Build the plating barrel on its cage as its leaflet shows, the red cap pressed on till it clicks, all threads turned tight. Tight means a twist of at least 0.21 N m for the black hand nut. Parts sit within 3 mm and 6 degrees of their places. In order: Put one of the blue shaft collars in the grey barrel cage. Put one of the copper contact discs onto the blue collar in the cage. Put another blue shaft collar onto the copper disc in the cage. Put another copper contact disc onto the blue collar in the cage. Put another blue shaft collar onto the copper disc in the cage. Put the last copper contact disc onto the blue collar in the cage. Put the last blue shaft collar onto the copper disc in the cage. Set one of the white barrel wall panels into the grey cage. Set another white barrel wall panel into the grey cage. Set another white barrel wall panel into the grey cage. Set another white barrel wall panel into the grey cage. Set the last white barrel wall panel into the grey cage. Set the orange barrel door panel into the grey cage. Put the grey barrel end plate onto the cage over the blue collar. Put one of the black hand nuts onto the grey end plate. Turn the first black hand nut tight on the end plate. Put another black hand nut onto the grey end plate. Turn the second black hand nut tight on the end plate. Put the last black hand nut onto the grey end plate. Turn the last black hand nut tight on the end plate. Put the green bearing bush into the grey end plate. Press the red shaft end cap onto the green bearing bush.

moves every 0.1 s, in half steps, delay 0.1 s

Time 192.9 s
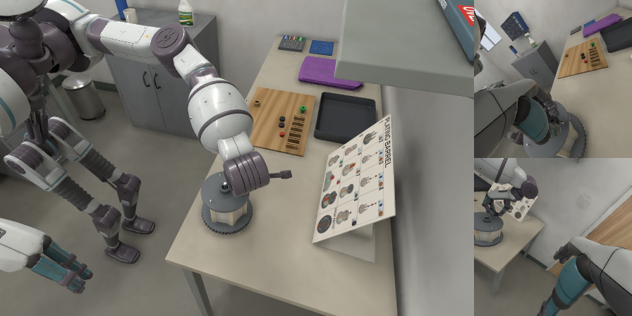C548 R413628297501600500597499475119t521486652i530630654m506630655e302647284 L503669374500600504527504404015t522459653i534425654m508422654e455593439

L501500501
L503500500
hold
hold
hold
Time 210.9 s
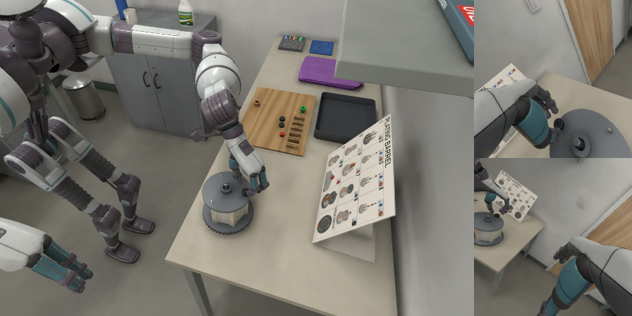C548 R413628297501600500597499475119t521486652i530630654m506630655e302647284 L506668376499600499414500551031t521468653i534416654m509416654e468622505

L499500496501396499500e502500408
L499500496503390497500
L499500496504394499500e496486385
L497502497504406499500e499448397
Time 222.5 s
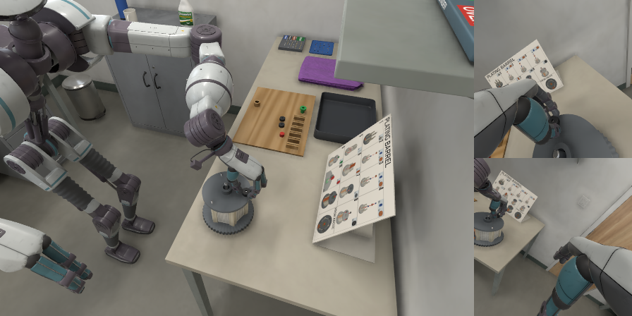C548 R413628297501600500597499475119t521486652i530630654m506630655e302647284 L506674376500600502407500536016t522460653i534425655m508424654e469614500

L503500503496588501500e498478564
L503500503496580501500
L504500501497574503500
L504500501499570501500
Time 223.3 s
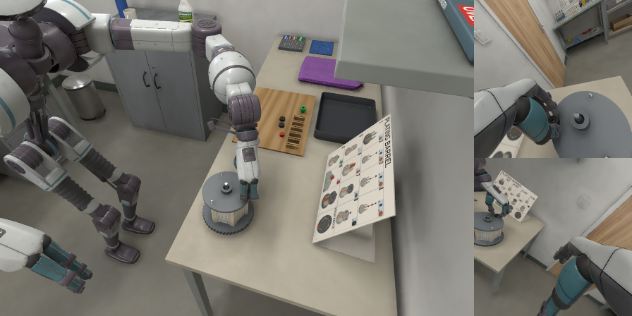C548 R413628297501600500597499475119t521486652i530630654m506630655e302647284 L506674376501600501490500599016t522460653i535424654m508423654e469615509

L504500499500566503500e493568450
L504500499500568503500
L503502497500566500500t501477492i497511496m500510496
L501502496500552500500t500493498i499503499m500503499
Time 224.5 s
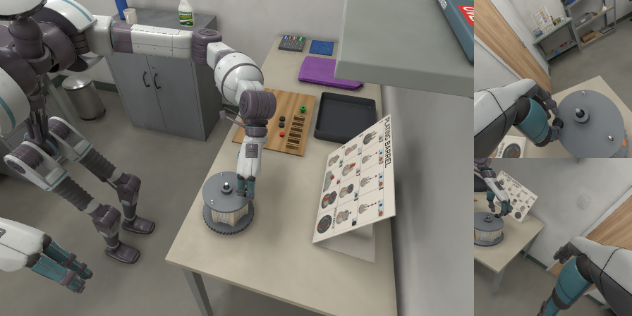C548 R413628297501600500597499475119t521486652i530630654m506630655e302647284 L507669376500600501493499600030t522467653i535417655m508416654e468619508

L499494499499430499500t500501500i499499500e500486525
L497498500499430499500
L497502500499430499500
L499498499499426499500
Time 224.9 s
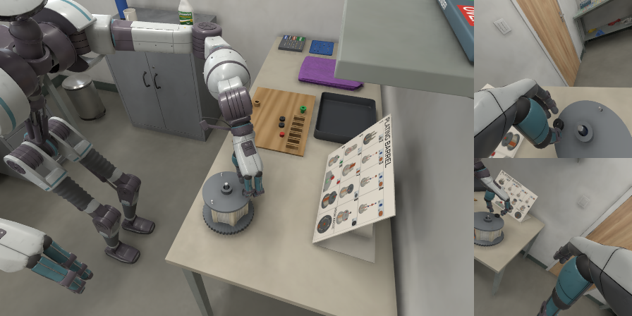C548 R413628297501600500597499475119t521486652i530630654m506630655e302647284 L506668376500600500444500583032t522468653i534416655m509416654e468616511

L499500499500422500500e504490467
L499500499501416499500
L500500497503406497500
L499502496504400499500e502502408
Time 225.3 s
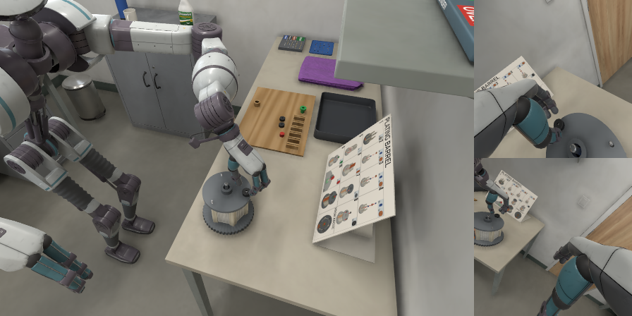C548 R413628297501600500597499475119t521486652i530630654m506630655e302647284 L506668376499600499406500533032t522468653i534416655m509416654e469616501

L499502496504408499500
L499504499504424499500e496502417
L497514500504444499500
L500516500504464499500t500497500i500503500m500502500
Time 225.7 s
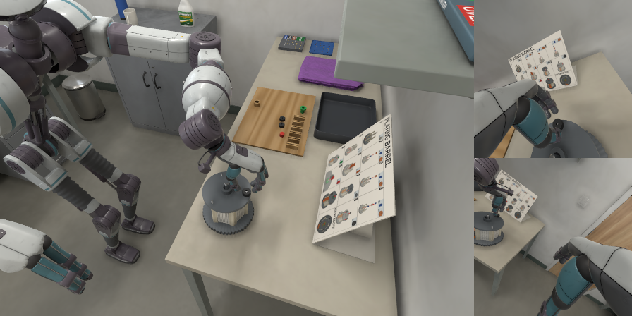C548 R413628297501600500597499475119t521486652i530630654m506630655e302647284 L506669376500600499403499476032t522468653i534416655m509416654e468617485

L499528501503482500500t500494500i500506500m500506500
L500530500t500490500i500509500m500509500
Lt500495500i500505500m500505500
L500504500t500499500i500502500m500501500
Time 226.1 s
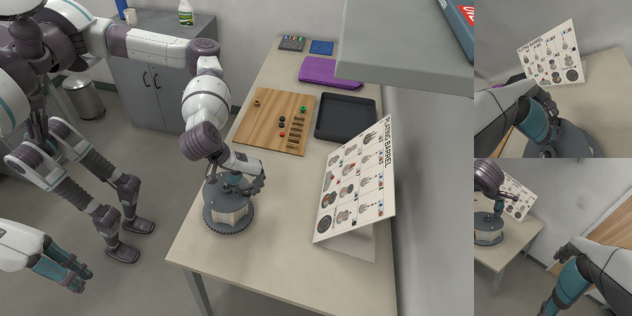C548 R413628297501600500597499475119t521486652i530630654m506630655e302647284 L506674376500600499405500469020t521463654i534422655m509422655e468621482

Lt501486495i499506497m499506497
Lt503473490i498513495m499512494
L500502500501504499500t504466487i497517494m499516493
L500500500501516499500
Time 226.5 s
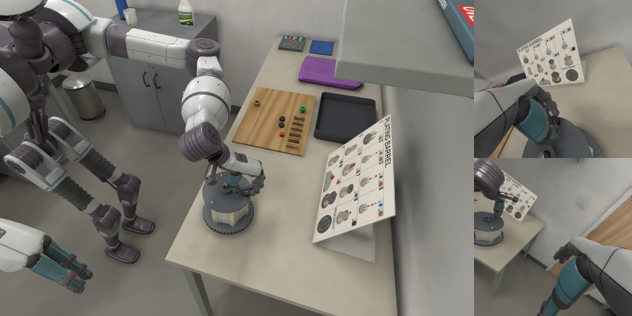C548 R413628297501600500597499475119t521486652i530630654m506630655e302647284 L506674376500600500405500470017t521461653i534423654m509423654e468621483

L500500500500534500500e506488534
L501500501499554501500
L501500501499572501500
L501500501499592501500e502490588
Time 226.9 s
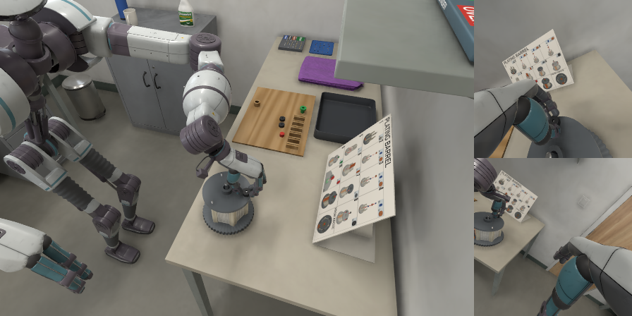C548 R413628297501600500597499475119t521486652i530630654m506630655e302647284 L506674376500600501400500507017t521461653i534424654m509424654e469619493

L501500501499600501500
L501500501497594500500e498484575
L501500501496586501500e498480555
L500500500497578503500
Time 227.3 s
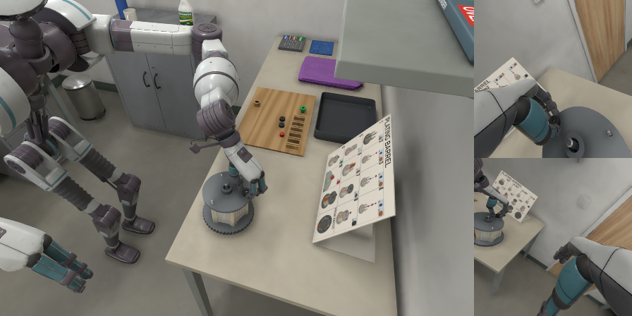C548 R413628297501600500597499475119t521486652i530630654m506630655e302647284 L506674376501600501428500570017t522460653i534423654m509424654e469615508

L500500500497572503500
L501500499499568501500
L501500499499566501500
L500502500499564501500
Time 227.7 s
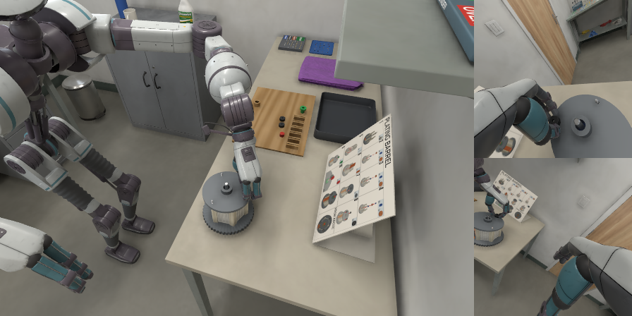C548 R413628297501600500597499475119t521486652i530630654m506630655e302647284 L507674376501600501473500596017t522460653i534423654m509424654e468617510

L500502500499564501500e502522470
L501502499501566501500e499532456
L501502499501570501500
L500502500501572501500t502474490i498514495m499512495
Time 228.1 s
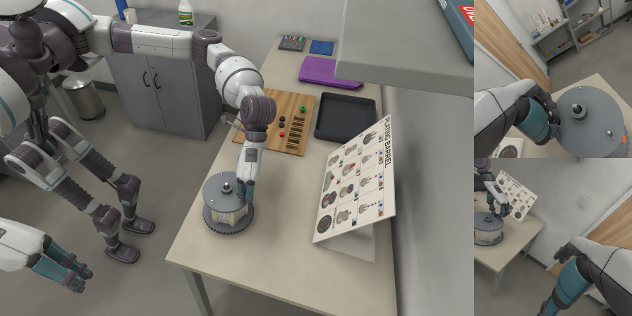C548 R413628297501600500597499475119t521486652i530630654m506630655e302647284 L507674376501600500522500598016t522460653i534423654m509424654e468623502

L499502499501560501500t501490497i499505498m500505498
L499500499501540501500t500501500i500499500m501500500
L499496499503510500500m500499500
L499492501503480500500i500499500m500499500
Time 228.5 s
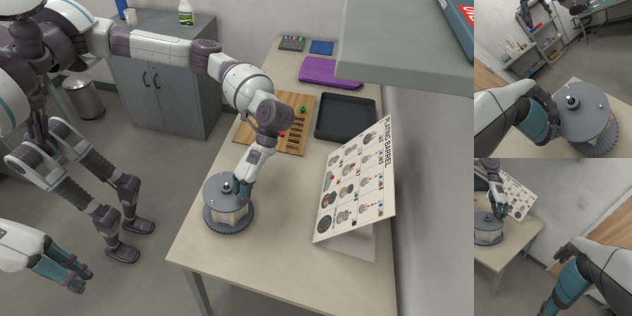C548 R413628297501600500597499475119t521486652i530630654m506630655e302647284 L507674376500600499549501587021t522464653i534422654m509423654e468625493

L500482503501454499500t500499500i500499500m500499500e504480550
L500476503501434499500t500500499i500497500m500497500e504468566
L499476501500428500500t500505500i500494500m500494500e503466565
L497484500497430500500e501468555
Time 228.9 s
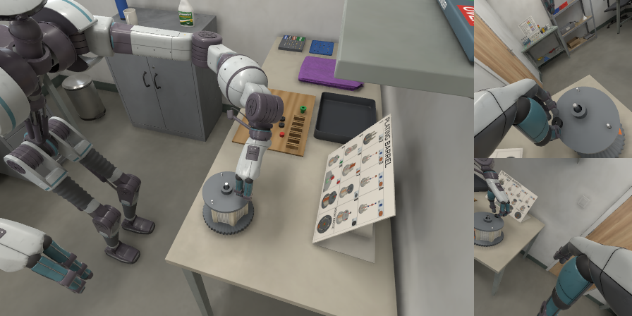C548 R413628297501600500597499475119t521486652i530630654m506630655e302647284 L507670376500600501509499600024t522464653i534419654m509419654e468619504

L499488501499432499500i499497500
L500492500499432499500e498480530
L500496500499432499500e499490518
L497500500499432499500
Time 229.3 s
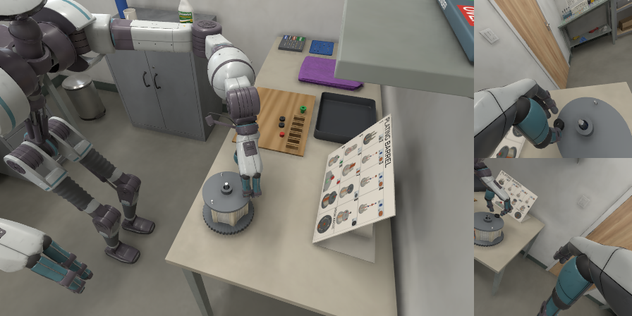C548 R413628297501600500597499475119t521486652i530630654m506630655e302647284 L506668376499600500459499591032t522468653i533416654m509416654e468615511

L499500499500430497500
L499500499500424497500
L499498499501418499500e504490459
L500500497501410499500
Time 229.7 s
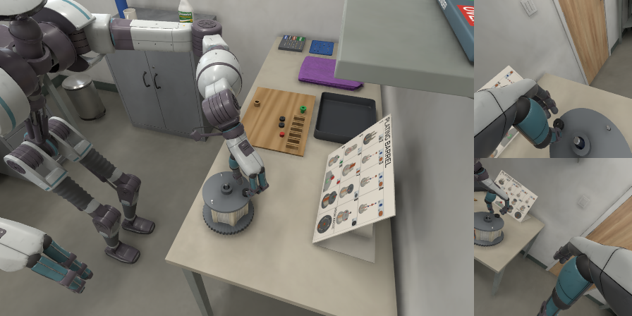C548 R413628297501600500597499475119t521486652i530630654m506630655e302647284 L506669376499600500417499556032t522468653i533416654m509416654e469613506

L503498497503400497500e505492414
L500502497503402497500
L500500497503414497500
L499506499503436497500e495506426
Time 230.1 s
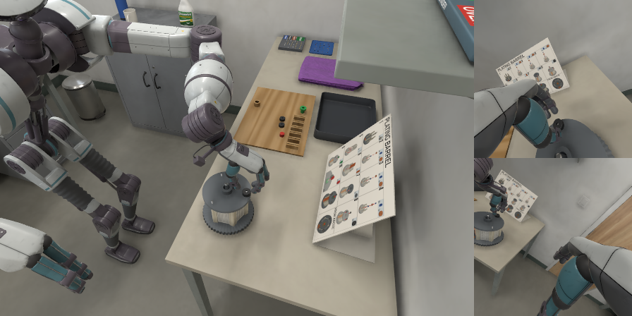C548 R413628297501600500597499475119t521486652i530630654m506630655e302647284 L506669376499600498401499490032t522468653i533416654m509416654e469615490

L500512500503456497500t500498500
L501522501504476499500t500495500i500504500m500504500
L501532501504490499500t500491500i500507500m500507500
L500522500t500493500i500510500m500510500
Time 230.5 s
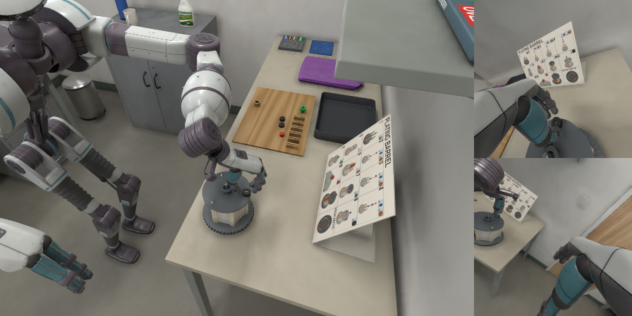C548 R413628297501600500597499475119t521486652i530630654m506630655e302647284 L506673376500600500405500469024t522464653i533419655m509419654e468617483

L500508500i500505500m500505500
L500502500t500497499i500502499m500500499
Lt501483495i499507497m500505497
L500502500500502500500t503471489i498513495m499512494
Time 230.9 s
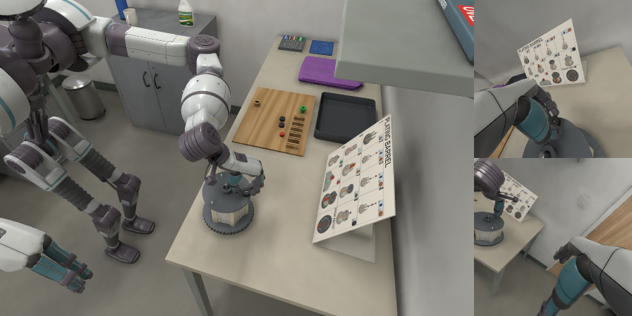C548 R413628297501600500597499475119t521486652i530630654m506630655e302647284 L506674376500600500405500469019t522462653i534421655m509422654e468618482

L500500500500512500500t504466486i497517494m499515493
L501500501500524500500e504490527
L501500501500546500500t504468487i497517494
L501500501499566501500
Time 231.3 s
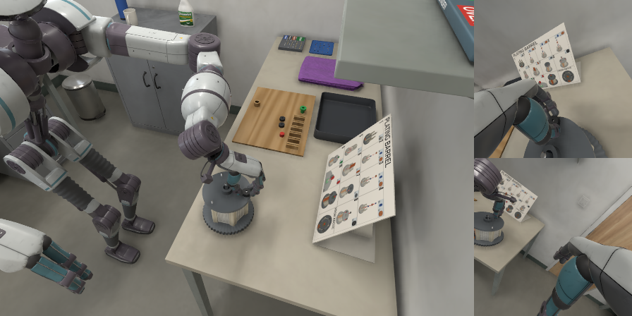C548 R413628297501600500597499475119t521486652i530630654m506630655e302647284 L506674376501600501401501487017t522460653i534422654m508423653e469616488

L503500503499584501500e504490586
L503500503499600501500
L501500501499598501500e498488581
L501500501496588501500e498476561
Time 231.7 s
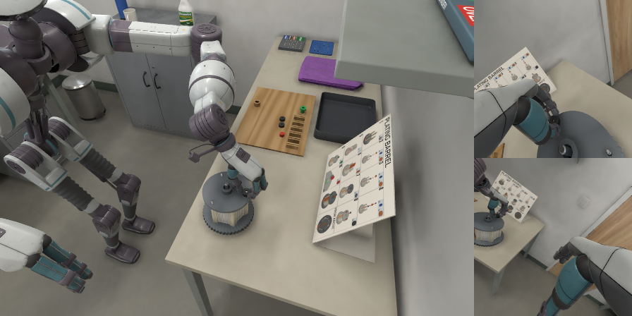C548 R413628297501600500597499475119t521486652i530630654m506630655e302647284 L506674376501600502415500552017t522460653i534422654m508423653e469614504

L503500500496582501500
L503500500499576501500
L503500500499568501500
L501500499497566503500
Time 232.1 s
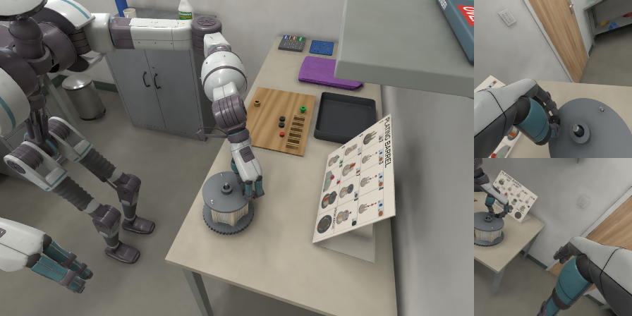C548 R413628297501600500597499475119t521486652i530630654m506630655e302647284 L506674376501600501456499590017t522460653i534422654m508423653e469613511

L501500499497566503500
L501500499499566501500
L500500497500566500500e497542463
L500500497501568501500e495560446
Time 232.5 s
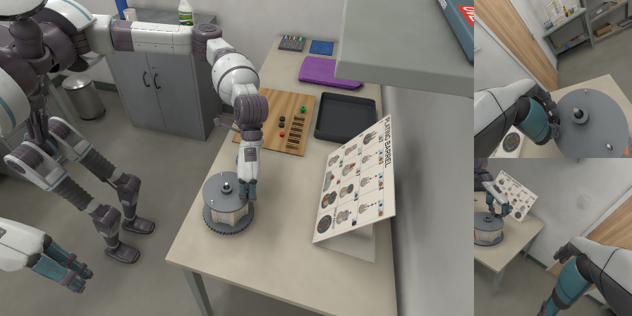C548 R413628297501600500597499475119t521486652i530630654m506630655e302647284 L507674376501600500504500600017t522460653i534422654m508423653e468620507

L500500497501572501500
L500500497501566501500t501483495i499509497m500507497
L500500497501550501500t500501500i500501500m500501500
L499498499i500499500m500499500
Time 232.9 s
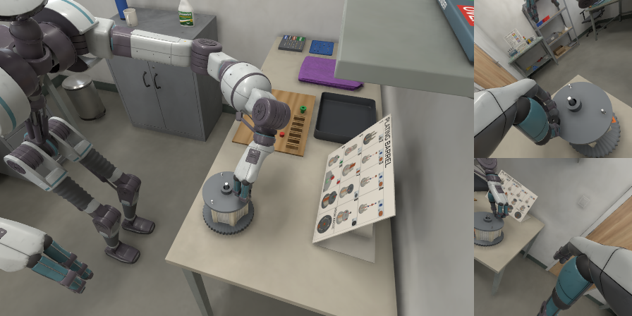C548 R413628297501600500597499475119t521486652i530630654m506630655e302647284 L507674376500600499548500588018t522461653i534422654m508423654e468626494

L499494499501492501500
L499486501500464500500t500499500i500499500m500499500
L499476501500440500500t500499500i500498500m500499500e503480562
L499474501500430500500t500504499i500495500m500495500e503468568
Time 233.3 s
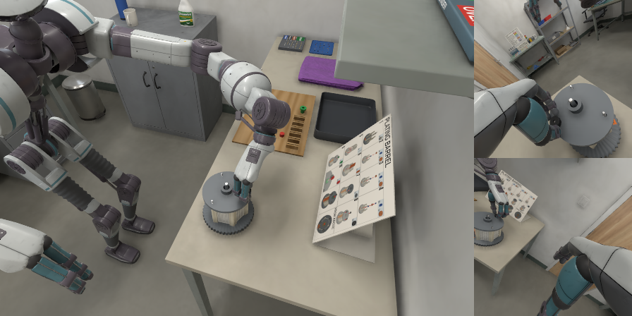C548 R413628297501600500597499475119t521486652i530630654m506630655e302647284 L507672376500600500527500596021t522462653i534420654m508422654e468624500

L497480500499428499500t500506500m500494500
L497488500499430499500
L499490499499430499500e498486535
L500494500499430499500m501499501
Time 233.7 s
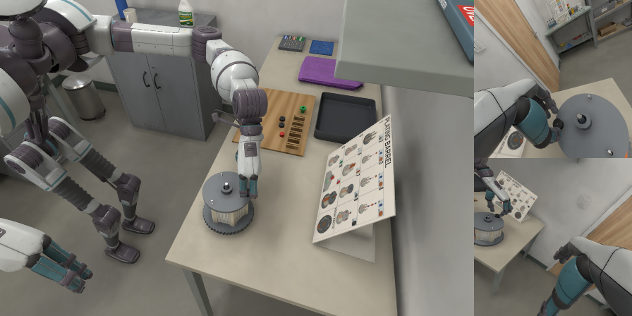C548 R413628297501600500597499475119t521486652i530630654m506630655e302647284 L507668376500600501475499597031t522468653i534416654m508416654e468619510

L497500500499430499500
L499498499499428499500
L499500499499424499500
L499500499501420499500e504492462
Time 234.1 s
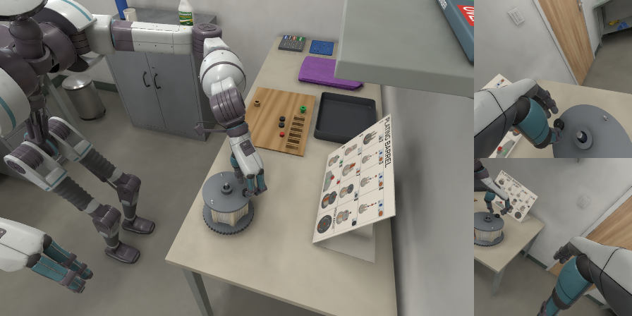C548 R413628297501600500597499475119t521486652i530630654m506630655e302647284 L506668376499600500428500570032t522468653i534416654m509415655e468618509

L497502497501412499500
L500498497501400499500e505496419
L499500496503402497500
L499500496503412497500e498500407
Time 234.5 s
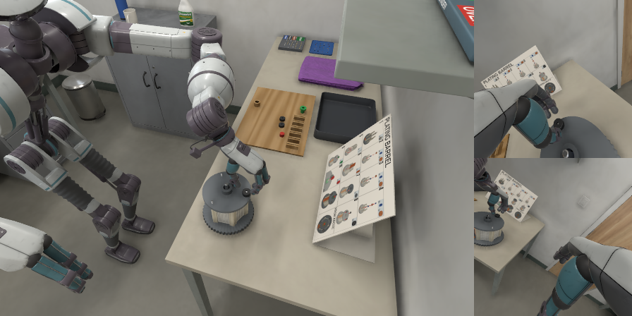C548 R413628297501600500597499475119t521486652i530630654m506630655e302647284 L506668376499600499400499508032t522468653i534416654m509415655e469618495

L500506497504432499500
L500512500504452499500m500501500
L500522500504472499500t500496500i500503500m500504500
L500530500501488499500t500493500i500507500m500508500
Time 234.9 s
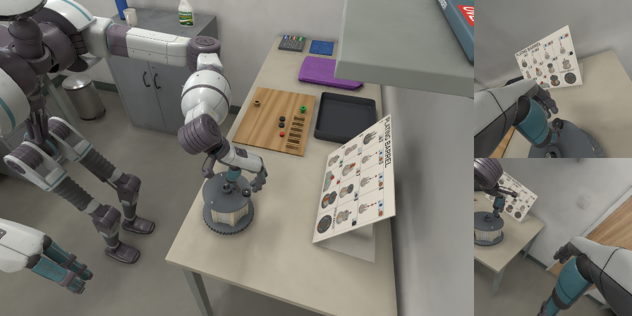C548 R413628297501600500597499475119t521486652i530630654m506630655e302647284 L506671376500600499404500470031t522468653i534416654m509417655e468620483

L500526500t500490500i500510500m500510500
Lt499496500i500505500m500506500
Lt500500499i499500500m500501499
Lt501486496i499505498m499506497
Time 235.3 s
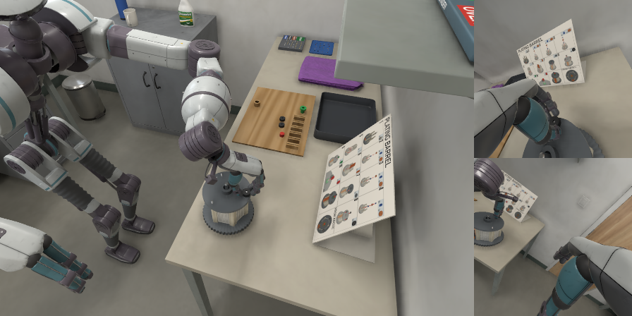C548 R413628297501600500597499475119t521486652i530630654m506630655e302647284 L506674376500600499405500469021t522464654i534422655m509422655e468622483

Lt503473491i498512496m499512494
L500502500500508500500t504467487i498516494m499516492
L500500500500522500500e504490521
L500500500500540500500t504468487i497516494m499517493
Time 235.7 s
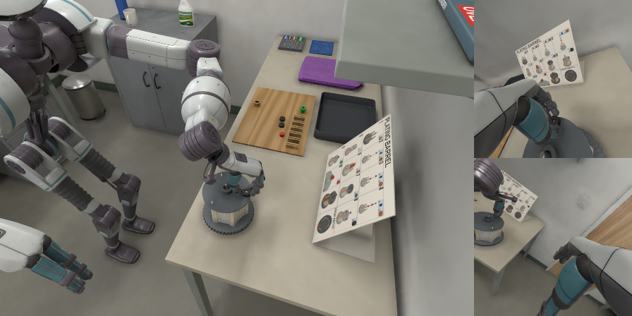C548 R413628297501600500597499475119t521486652i530630654m506630655e302647284 L506674376500600500403500476017t522460652i534423654m509423654e468621485

L501500501500560500500
L501500501500582500500e505486579
L501500501499598501500
L501500501499600501500e498492583
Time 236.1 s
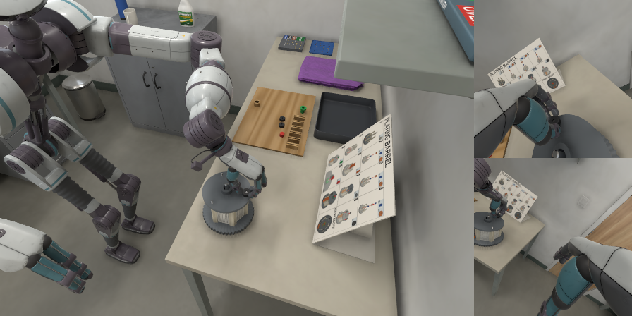C548 R413628297501600500597499475119t521486652i530630654m506630655e302647284 L506674376500600501406500533016t523460652i534423654m509424654e469619500

L501500501499590501500e498480566
L500500500497582503500
L500500500497576503500e497494534
L500500500496570501500
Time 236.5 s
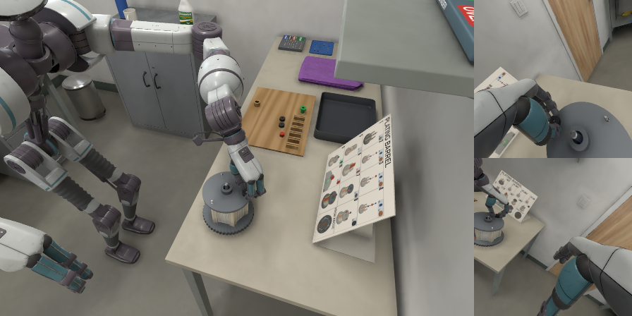C548 R413628297501600500597499475119t521486652i530630654m506630655e302647284 L507674376501600501443499582016t523460652i534422654m509424654e468616510

L500500500497566503500
L500500500499566501500t501469488i497517494m499516493
L500500500499566501500
L500502500500568503500
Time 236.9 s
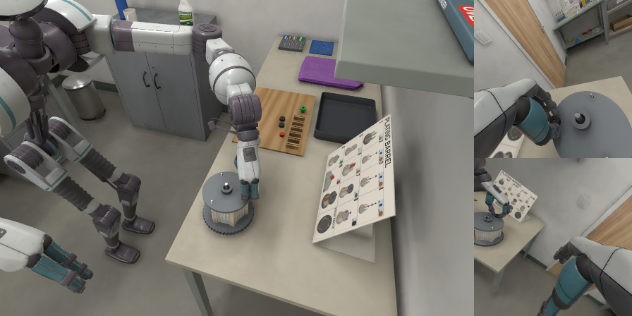C548 R413628297501600500597499475119t521486652i530630654m506630655e302647284 L507674376501600500490500599016t522460652i534422654m508424654e468619509

L500502500501570501500
L500502500500572500500
L500502500500566500500t501482494i499510497m500509496
L499500499501550501500t500498500i500501500m500501500
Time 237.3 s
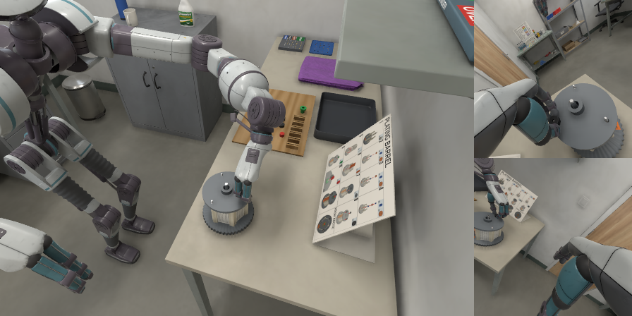C548 R413628297501600500597499475119t521486652i530630654m506630655e302647284 L507674376500600499540501592017t522460652i534422654m508424654e468625497

L499498499503526500500t500501500i500499500m500499500
L500494500503496500500
L499488501503470500500t500499499i500499500m500499500
L500478503501446499500t500499500i500498500m500499500
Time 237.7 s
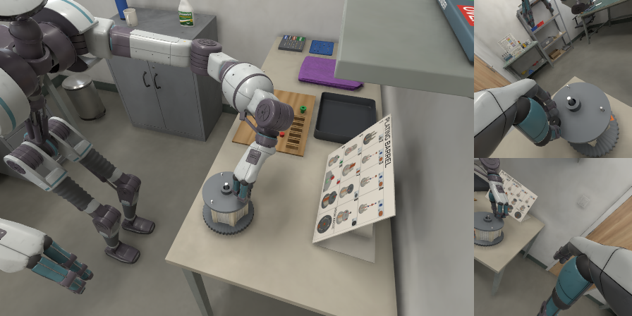C548 R413628297501600500597499475119t521486652i530630654m506630655e302647284 L507673376500600500541500591021t522463653i534421654m508422655e468625496

L499476501501434499500t500503500i500495500m500496500e503470565
L500480503499430499500t500506500i500495500m500494500e503464562
L499484501499430499500t500505500m501495500e501464552
L499492501499430499500i500499500e500472540
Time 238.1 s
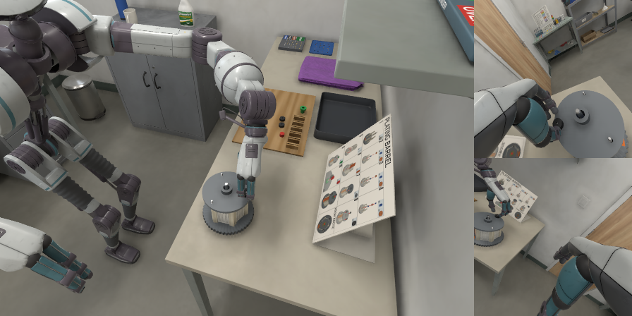C548 R413628297501600500597499475119t521486652i530630654m506630655e302647284 L506669376500600501492499600030t522467653i534416654m508417655e468618507

L499494499499430499500e498486527
L500498500499430499500
L499500499499428499500
L499498499499424496500
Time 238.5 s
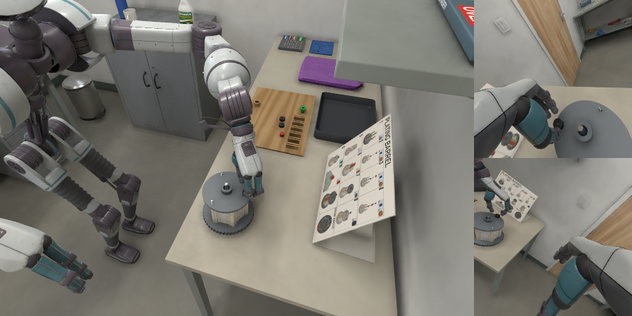C548 R413628297501600500597499475119t521486652i530630654m506630655e302647284 L506669376499600500443499582031t522468653i534416654m509416655e468615510

L499498499500420497500e504490467
L500500497501412499500
L500500497501406499500e505496428
L500500497501412496500
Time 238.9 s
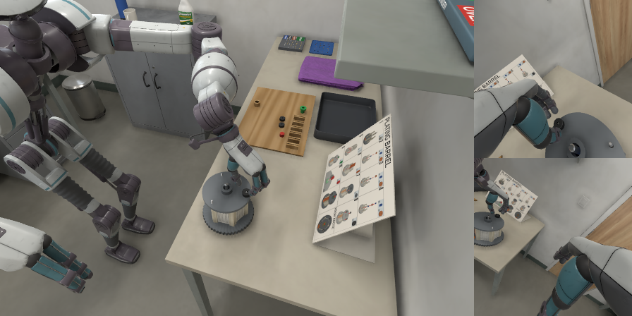C548 R413628297501600500597499475119t521486652i530630654m506630655e302647284 L506669376498600499405499531031t522468653i534416654m509416655e469615501

L500500497501424496500
L500508497503444497500e497502438
L501516499504462499500
L501526501504480499500
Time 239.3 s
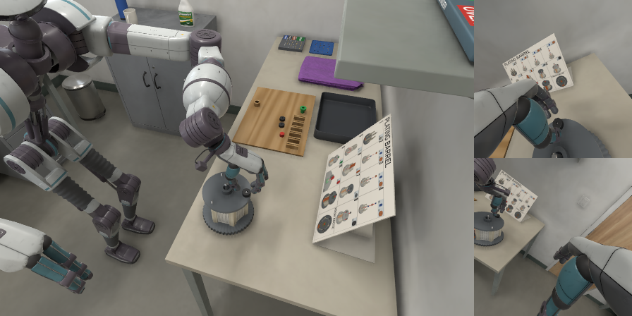C548 R413628297501600500597499475119t521486652i530630654m506630655e302647284 L506670376500600499401500488031t522468653i534416654m509416655e469616489

L500536500
L500524500
hold
L500504500
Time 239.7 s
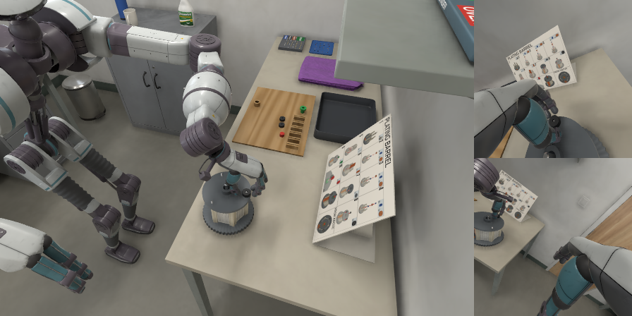C548 R413628297501600500597499475119t521486652i530630654m506630655e302647284 L506675376500600500401500485031t522467653i534416654m509416655e468619487

Lt499501501
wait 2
L500502497t499500500i500501500m500501499
L500500494t500498500m500502500
L500500494t500495500i500504500m500505500
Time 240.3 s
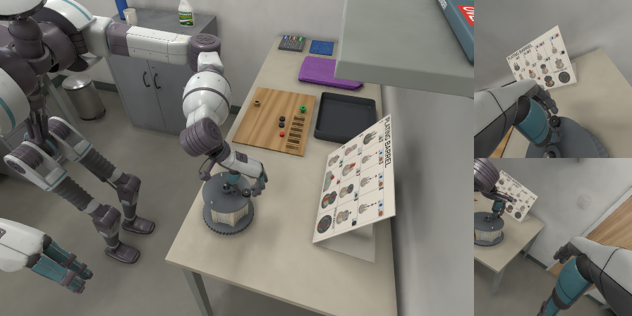C548 R413628297501600500597499475119t521486652i530630654m506630655e302647284 L506675376500600500401500485030t521467653i534416654m509417654e468619487

Li500504500
Lt501495500i500504500m500505500
Lt500495500i500504500m500500499
L500500500t500500499i500504500
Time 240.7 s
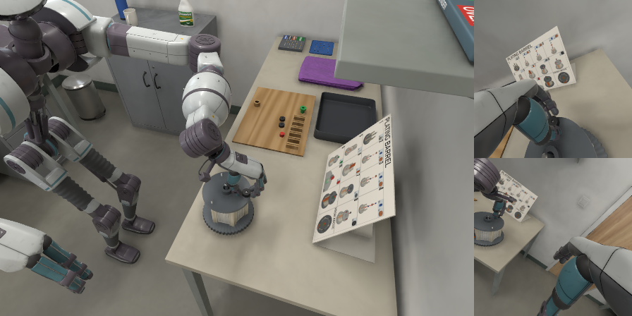C548 R413628297501600500597499475119t521486652i530630654m506630655e302647284 L506674375500600500401500485022t521463654i534421654m509420655e468618486

Li500505500m500500499
Lt501493498i500502499m500503499
Lt502480495i499507497m499509497
Lt502478494i498507497m499510497
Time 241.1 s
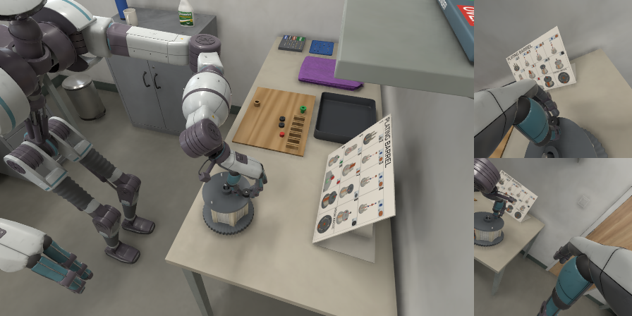C548 R413628297501600500597499475119t521486652i530630654m506630655e302647284 L506675375500600500401500485019t522461653i534424654m509420654e468619486

Lt502476493i498509497m499511496
Lt502476492i498510497
hold
L501498501499510499500t502473491i498512497m500513495
L501500501499524499500t503470489i498513496m500515494
